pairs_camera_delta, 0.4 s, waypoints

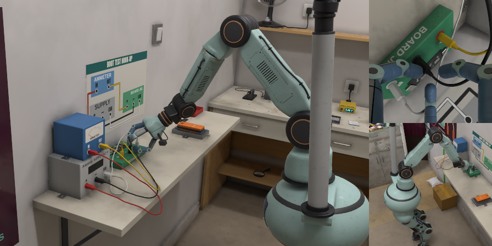R -204 80 1500, -81 58 9, -58 -75 -31, 26, tips 0 -21 133, 18 11 133, -18 11 133. Base. Camera 644, 7 -94 -33

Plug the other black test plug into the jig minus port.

position x=+10 y=-5 z=-2 rotation rx=-0.1 ry=+0.2 rz=-0.5 grip=+1 index index_x=+0 index_y=+0 index_z=+0 middle middle_x=-1 middle_y=+0 middle_z=+0 | base forward=+0 left=+0 turn_left=+0.0
